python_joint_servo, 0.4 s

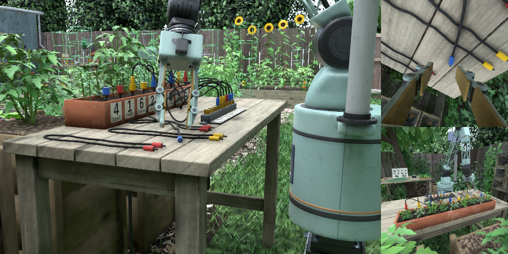R joints -12 28 145 73 32 4, 422 255 63, -14 48 -86, -90 -43 -10, 57. Torso joints 33. Camera 20 1204 228, 35 -92 -18, -93 -36 1
arm.servo_j([-0.205, 0.484, 2.524, 1.274, 0.552, 0.066])
arm.gripper.move(0.057)
torso.move(0.033)

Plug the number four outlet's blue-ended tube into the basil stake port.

arm.servo_j([-0.079, 0.588, 2.466, 1.125, 0.776, 0.092])
